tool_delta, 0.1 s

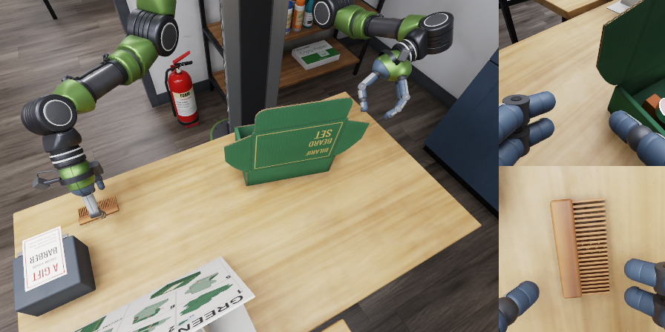R -361 633 333, -3 100 -1, -43 0 90, 63, tips 0 -41 140, 12 40 142, -12 39 141. L 329 516 535, -33 53 -78, -92 0 39, 42, tips 0 30 145, 12 -29 147, -12 -29 147. Base. Camera 1517, 1 82 57, 100 -1 0

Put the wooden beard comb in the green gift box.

R500500517499500500490t500508498i500495499m500495499 L500500500500500500501t500500500i500500500m500500500 B500500500
